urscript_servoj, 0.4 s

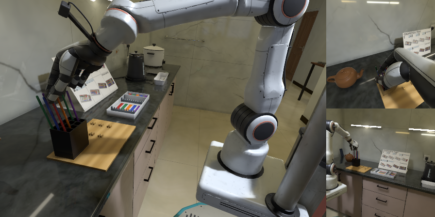R joints -31 -1 107 -42 38 82, 629 302 1097, 25 48 -84, 88 -48 -2, 0, tips 21 51 177, 23 81 178, 9 62 105, -14 57 94, -30 56 84. Torso joints 440. Base. Camera 162 647 1309, 31 -85 -42, -92 -37 9
servoj([-0.5363, -0.0110, 1.8636, -0.7302, 0.6709, 1.4303])
rq_move(255)
set_thumb([0.021, 0.051, 0.177])
set_index([0.023, 0.081, 0.178])
set_middle([0.009, 0.062, 0.105])
set_ring([-0.014, 0.057, 0.094])
set_little([-0.030, 0.056, 0.084])
set_torso([0.440])
set_base([0.000, 0.000, 0.0000])

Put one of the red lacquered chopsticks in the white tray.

servoj([-0.5337, -0.0130, 1.8919, -0.7436, 0.6398, 1.4650])
set_thumb([0.021, 0.051, 0.176])
set_index([0.023, 0.082, 0.179])
set_middle([0.009, 0.062, 0.106])
set_little([-0.029, 0.056, 0.084])
set_base([0.000, 0.000, 0.0001])
